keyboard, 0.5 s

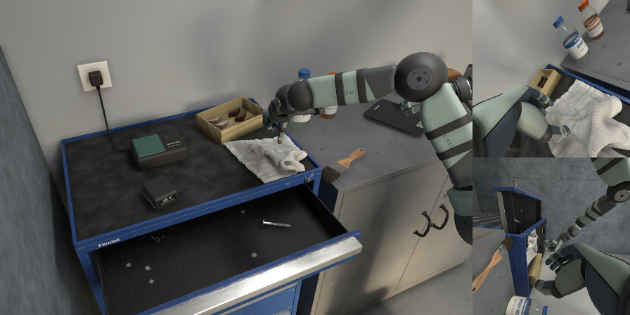R 480 525 888, -53 70 48, -81 -26 -52, 31, tips 13 18 105, 18 61 105, 3 61 105, -11 61 102. L 112 588 870, 3 100 6, 31 5 -95, 29, tips 13 -12 104, 13 -69 105, 5 -37 63, -8 -34 56. Camera 806, 0 61 79, 100 0 0

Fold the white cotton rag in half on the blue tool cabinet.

L> a13 r1 w7 i4 q20 l2 thumb 0 1 0
